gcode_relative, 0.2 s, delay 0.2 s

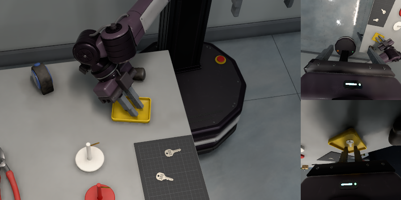R 475 -351 22, 44 45 -78, -71 70 0, 18. L 504 -92 361, 0 0 -100, 0 -100 0, 110. Camera 1167 -551 1097, -54 19 -82, 26 96 4

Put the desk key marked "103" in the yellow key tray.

T1 G91 G1 X-0.5 Y0.7 Z32.1 A0.0 B0.1 C0.0 S58.1
